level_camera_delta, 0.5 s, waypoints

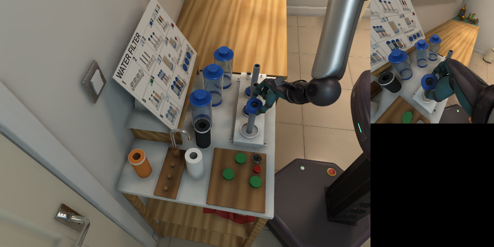R 168 676 531, -50 87 -3, -6 0 100, 30, tips 13 15 124, 14 75 125, 6 45 63, -10 43 56, -22 42 51. Base. Camera 868, -8 82 57, 100 9 0

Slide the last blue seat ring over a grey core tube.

R500577500500500503485t503522496i503478495m500500501r500499500l500500500 B500500500
